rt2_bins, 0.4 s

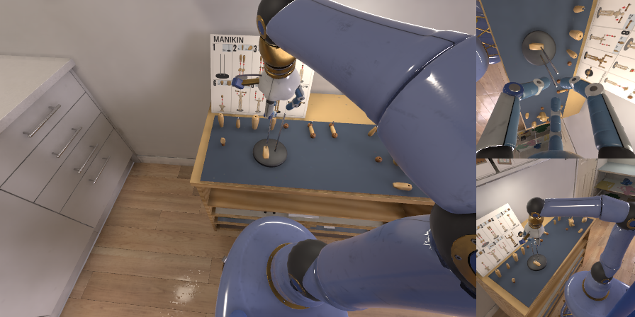R 427 87 244, 34 -14 -93, 83 -42 36, 29, tips 0 -19 147, 15 9 147, -27 16 147. Base. Camera 12 158 583, 57 5 -82, 9 -100 0

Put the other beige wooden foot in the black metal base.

0 114 63 115 114 148 174 202 128 128 128 128 128 128 128 128 128 128 128 128
